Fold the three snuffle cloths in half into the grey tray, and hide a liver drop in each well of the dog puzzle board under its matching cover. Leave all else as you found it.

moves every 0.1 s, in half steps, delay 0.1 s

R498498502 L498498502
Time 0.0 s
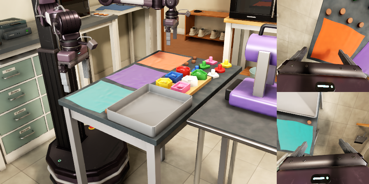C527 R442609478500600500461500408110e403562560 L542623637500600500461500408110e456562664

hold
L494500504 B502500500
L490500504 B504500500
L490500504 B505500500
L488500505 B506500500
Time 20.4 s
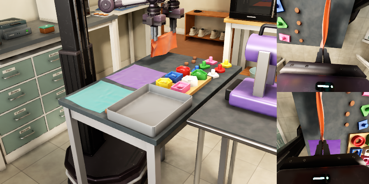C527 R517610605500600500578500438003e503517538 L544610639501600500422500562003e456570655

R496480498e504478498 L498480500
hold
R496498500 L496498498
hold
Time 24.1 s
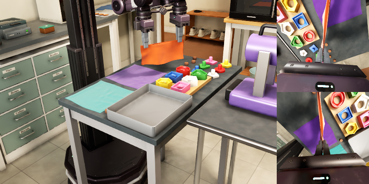C527 R504606566501600500536500407003e459512514 L545606582500600500463500593003e476570639

hold
hold
hold
hold
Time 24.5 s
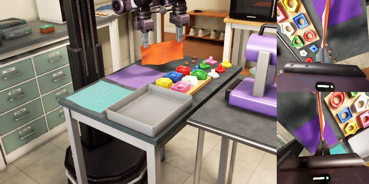C527 R504606566501600500536500407003e459512514 L545606582500600500463500593003e476570639

hold
hold
R497498486500498500500 L496498490500498500500
R497498472500496500500 L495498478500496498500
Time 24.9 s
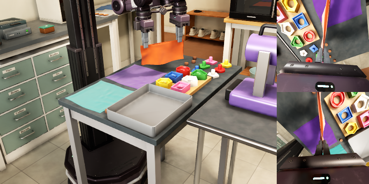C527 R504606566501600500537500407003e459512514 L545606581500600500463500593003e476570639

R496498462500496498500 L495498470500496498500
R498498458498496498500 L494498466498496500500
R498498452498494498500 L494496462498494500500
R498498450498492498500 L494496458498492498500
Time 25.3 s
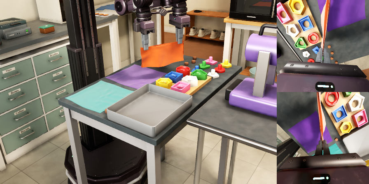C527 R504606557501600499540499408003e456510510 L544606574501600499459501591003e480571638

R497498444498492498500 L492498454498492498500
R497498438498492498500 L492498452498492498500
R499498436498492498500 L492498448498492498500
R499498432498492500500 L491496444496492498500
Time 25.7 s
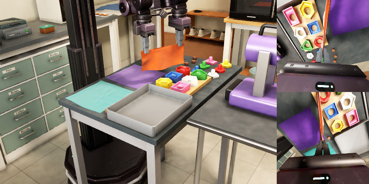C527 R504606544503600498546497411003e450508504 L543606564502600498454503589003e486572635

R499498430498490498500e479480481 L491496442496490498500
R499498428498490498500 L491498442498490498500
R497498426496490498500 L491498440498490498500
R498498424496490498500 L489498438496490498500
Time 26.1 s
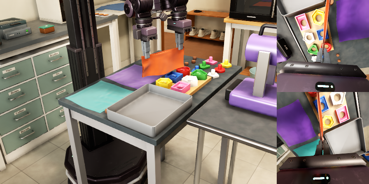C527 R504606528504600497552495415003e445504500 L541606551504600497447504585003e492573629

R500500424498488498500 L489498436496490498500
R500500424498488498500 L491498436496490498500
R498498422496490498500 L491498436498490498500
R500498424496490498500 L489500438498488498500
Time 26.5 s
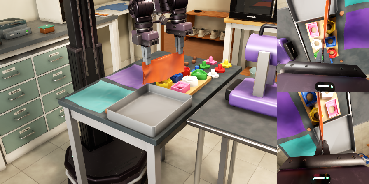C527 R505606511505600495560493420003e439502496 L540606537505600495441507580003e498572621

R500500424498490498500e490492494 L489500438496488498500
R501500426498488496500e494492494 L489500438496490498500
R501500428496488496500e496496496 L491500440496490498500
R501500430496490498500e502500500 L491500440496490498500
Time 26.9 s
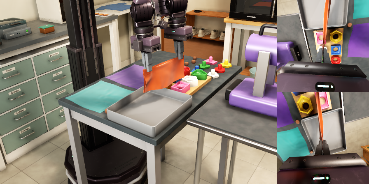C527 R505606493507600494566490426003e436499494 L537606522507600494434509575003e503570611

R501500432498490498500e508502500 L491500442498490498500
R503500434498490498500 L491498444498490498500
R501500438496490498500 L492500448496490498500
R501500444496492498500 L492500452496492498500
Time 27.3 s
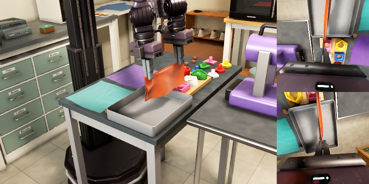C527 R506607478509599493571489431003e436499494 L536607509509599493429511569003e506566601

R502500448498492498500 L492498456498492498500
R502500452498492498500 L492498458498492498500
R500500456498494500500 L492500462498494498500
R500500460498494500500 L494500466498494500500
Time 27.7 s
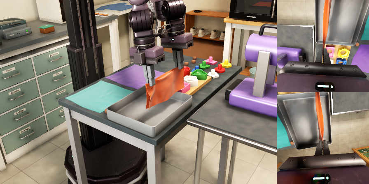C527 R506607466510599492575487435003e437500495 L534607499510599492425513565003e507561593

R500498466498494498500 L495500470498494500500
R501498474498496498500 L497500478498496498500
R499498488e512518507 L498498490498498498500
R498498500e508516506
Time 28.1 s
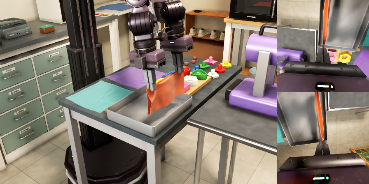C527 R506608458511599491577486438003e439502496 L533608492511599492423514562003e507557586

hold
hold
hold
hold
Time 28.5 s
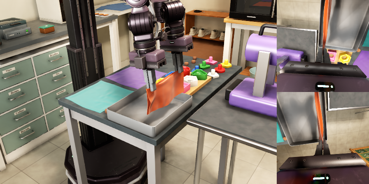C527 R506608458511599491577486438003e439503496 L533608492511599491423514562003e507557586

hold
hold
L500498504
hold
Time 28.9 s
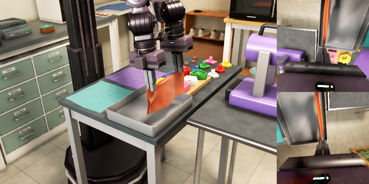C527 R506608458511599491577486438003e439503496 L533608492511599491423514562003e507557586

hold
hold
hold
hold
hold
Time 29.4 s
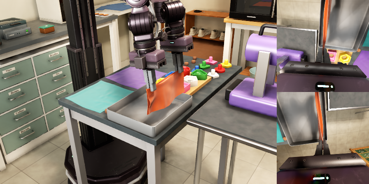C527 R506608458511599491577486438003e439503496 L533608492511599491423514562003e507557586

hold
hold
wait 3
R500510498 L502510498
R500524494 L504524494498498500500
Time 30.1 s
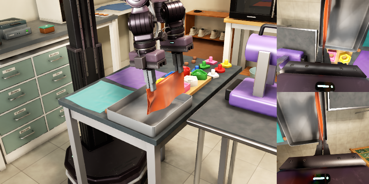C527 R506608458511599491577486438003e439503496 L533608492511599491423514562003e507557586

R500530496498498498500 L504528494498498498500
R500526498 L502528498
R498524500498500498500 L500524500498500498500
R500520500498500498500 L500522500
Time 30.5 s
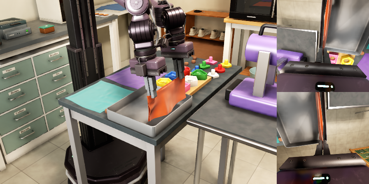C527 R507614456512599491578485439003e441508498 L534614491512599491422515561003e507556585

R498520502498500498500 L500522502498500498500
R496518504498500498500 L500520502
R494518506496500496500 L496518506496500496500
R490516508494500494500 L492514508494500494500
